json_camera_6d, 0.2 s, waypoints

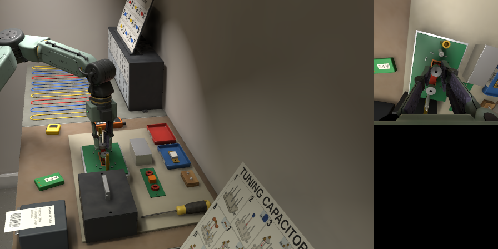R -277 60 1292, -8 89 45, 85 -18 50, 23. Base. Camera 750, 7 -89 -45
{"arm": {"position": [-0.277, 0.060, 1.292], "rotation": [-0.524, -0.420, 0.740, 0.848, -0.181, 0.498], "gripper": 0.023}, "base": [0.000, 0.000, 0.000]}

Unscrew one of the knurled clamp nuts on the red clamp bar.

{"arm": {"position": [-0.276, 0.061, 1.292], "rotation": [-0.865, -0.283, 0.414, 0.495, -0.359, 0.791], "gripper": 0.013}, "base": [0.000, 0.000, 0.000]}
